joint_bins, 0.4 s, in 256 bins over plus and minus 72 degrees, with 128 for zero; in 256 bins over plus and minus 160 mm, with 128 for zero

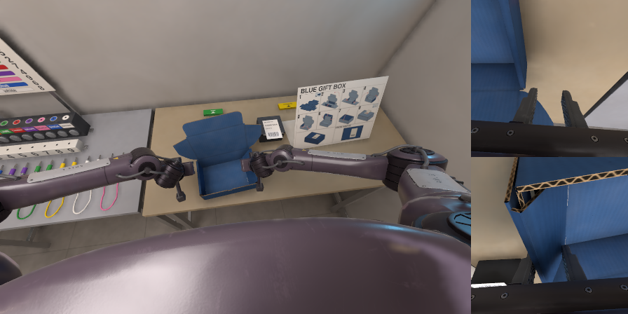R joints 45 43 -88 100 -25 -52 106, 482 -123 76, 52 4 -85, -7 100 0, 35. L joints 60 49 -99 110 -40 -54 132, 465 161 123, 51 3 -86, -6 100 0, 35. Torso joints 932. Base. Camera 122 -9 776, 49 -6 -87, -13 -99 0

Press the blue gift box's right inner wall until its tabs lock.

128 126 121 120 137 132 124 68 128 128 128 128 128 128 128 81 128 128 128 128
